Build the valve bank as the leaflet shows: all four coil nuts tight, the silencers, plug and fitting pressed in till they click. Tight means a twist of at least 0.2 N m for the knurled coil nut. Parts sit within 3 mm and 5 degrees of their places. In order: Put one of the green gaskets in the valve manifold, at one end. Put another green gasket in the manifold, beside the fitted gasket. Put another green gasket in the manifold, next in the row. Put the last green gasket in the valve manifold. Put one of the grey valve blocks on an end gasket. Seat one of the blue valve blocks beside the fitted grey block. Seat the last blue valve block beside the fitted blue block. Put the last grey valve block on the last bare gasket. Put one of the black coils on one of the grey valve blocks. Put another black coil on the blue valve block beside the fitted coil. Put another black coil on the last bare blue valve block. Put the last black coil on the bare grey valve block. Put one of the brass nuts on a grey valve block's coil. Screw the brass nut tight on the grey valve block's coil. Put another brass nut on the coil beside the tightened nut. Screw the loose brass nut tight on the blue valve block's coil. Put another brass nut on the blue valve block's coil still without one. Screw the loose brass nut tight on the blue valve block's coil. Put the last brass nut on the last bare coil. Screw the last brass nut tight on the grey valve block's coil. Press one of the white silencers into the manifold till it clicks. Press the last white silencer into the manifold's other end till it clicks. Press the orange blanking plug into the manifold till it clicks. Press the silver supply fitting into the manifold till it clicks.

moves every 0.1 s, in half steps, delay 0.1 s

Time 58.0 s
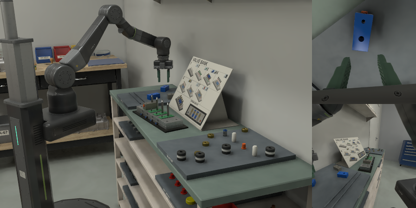C516 R506621777500600499597500476044e436517735

R504518539501528498500
R502508514
hold
hold
hold
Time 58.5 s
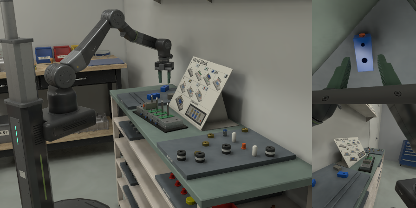C516 R508624784500600500592500460044e437523740

R498518499
R498538499500498500500
R498544499
R498536499
R498518499
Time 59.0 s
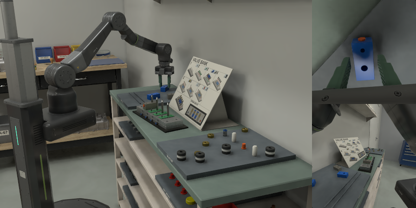C516 R508632784500600500592500461044e439526742

R498504499
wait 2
R497498500500500500460
R497498500500500500460
R498498499500500500460
R498498499500500500464
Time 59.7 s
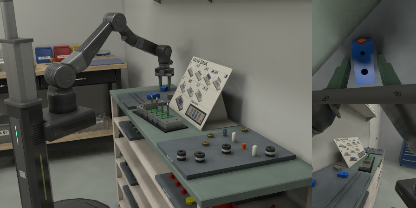C516 R508634784500600500592500461036e440527742

hold
hold
R496490486500494500500
R493476464500480500500
R491466437501464498500
R489468414500452500500
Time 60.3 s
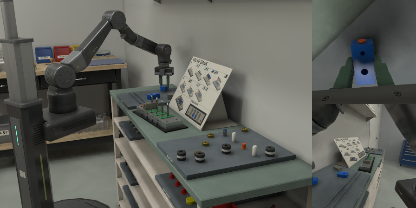C516 R507631778500600500596500471031e439524740

R488472403499446502500
R487476400500444500500
R484476401500442500500
R484476401500442500500
R487478400499442502500
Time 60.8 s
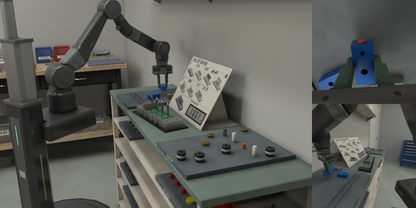C516 R504624752500600501597500524031e435510725

R487478400497442500500
R487476400498442499500
R484476401500442500500
R484476401499442502500
R487476400499442502500
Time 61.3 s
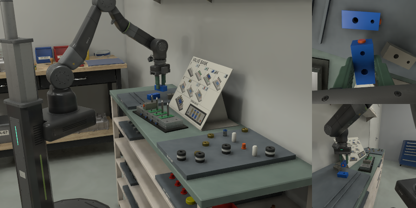C516 R500618724500600500569500572031e431500710

R487478400500442500500
R484478401500442500500
R484476401498440499500
R484476401498440499500
R486476402498442499500
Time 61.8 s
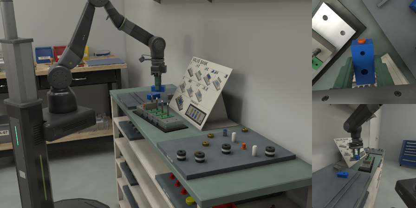C516 R497612696500600501519499598031e427494696

R487478400497442500500
R486480402499444502500
R485484406500446500500
R488496422498452499500
R492514443497464500500
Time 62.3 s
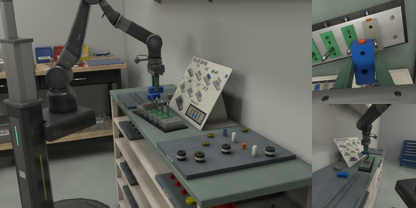C516 R494608669500600501467499594031e423491684

R496520466499480502500
R497510488500492500500
hold
hold
hold
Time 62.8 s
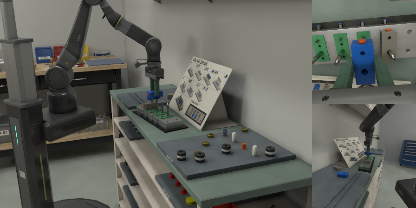C516 R493611663500600500454500589031e425492680

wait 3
R498498503
hold
hold
R498498499
hold
R497502500
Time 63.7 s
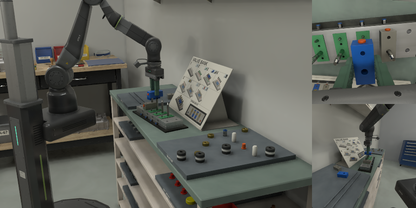C516 R493611663500600500454500589031e425492680

R497504500
R497508500
R497514500
R499518502
R499516502
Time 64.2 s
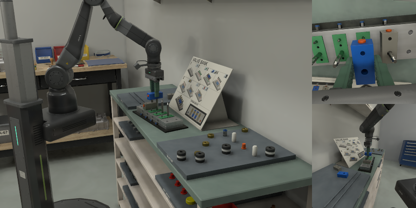C516 R493613663500600500454500589031e426493680

hold
R497500500
hold
hold
R498516499
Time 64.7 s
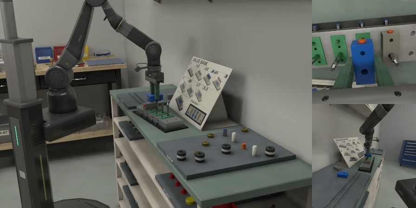C516 R493616663500600500454500589031e428494680

R498532499
R499540502
R499536502
R497528500
R497518500
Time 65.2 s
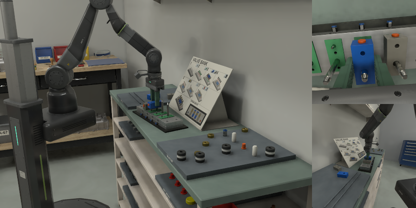C516 R493625663500600500454500589031e433497680

R497514500
R497514500
R499508502
hold
hold
R498500499500500500513
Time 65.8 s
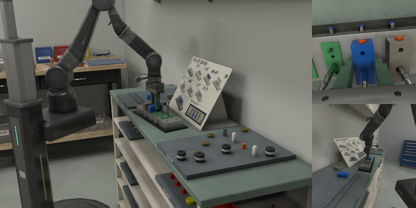C516 R493628663500600500454500589031e436499680

hold
hold
hold
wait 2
R499482502
R499452502
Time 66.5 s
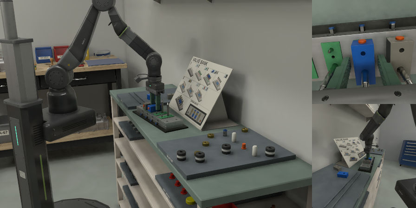C516 R493629663500600500454500589044e436499680

R497428508
R496418518
R496432540500498500500
R495462570500496500500
R495492593500496500500
